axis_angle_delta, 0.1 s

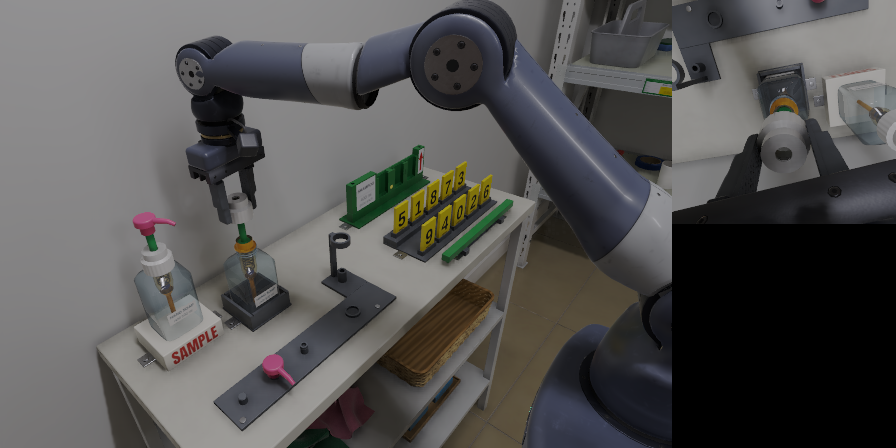R 659 144 1034, 0 -1 -100, -3 100 -1, 44. Base. Camera 127 532 1400, 54 -65 -54, -78 -62 -4

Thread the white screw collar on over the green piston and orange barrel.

position: 0.0 0.0 -1.8; rotation: 0.11 -0.59 -0.80 0.2; gripper: 3.5
base: 0.0 0.0 0.0
